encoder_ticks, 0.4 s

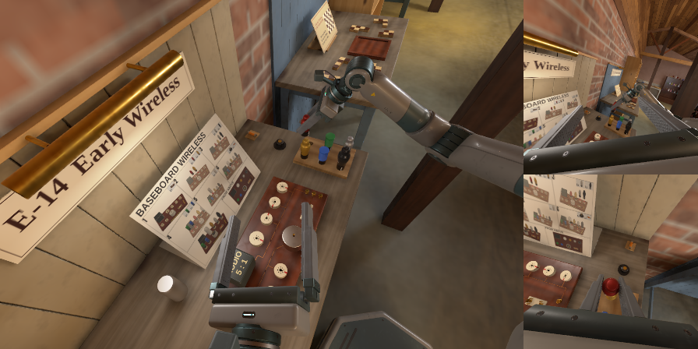R joints 40 41 -15 95 -127 89 -3, 728 -401 195, 51 19 -84, 36 -93 1, 33. L joints 47 49 -47 142 39 -36 -121, 533 34 417, 54 -84 -7, -76 -52 40, 128. Torso joints 829. Base. Camera 405 170 800, 41 -43 -81, -78 -62 -7
2501,2518,1873,3132,599,3064,2013,33,2588,2608,1513,3661,2495,1634,672,128,829,0,0,2048

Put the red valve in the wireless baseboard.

2487,2444,1812,3237,546,3097,2092,23,2588,2608,1513,3661,2496,1634,672,128,829,0,0,2048
